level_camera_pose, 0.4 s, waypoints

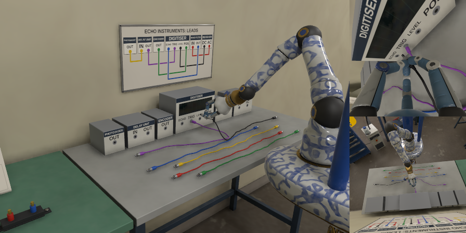R 169 468 1398, -64 60 48, 49 80 -35, 2, tips 0 -5 142, 11 2 145, -10 3 144. Base. Camera 1435, 1 33 95, 100 -2 0
R542617599436560548549580465002t500500500i500500500m500500500 B500500500

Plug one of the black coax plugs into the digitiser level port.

R545627611447560560541580456000t500504497i483496490m517494490
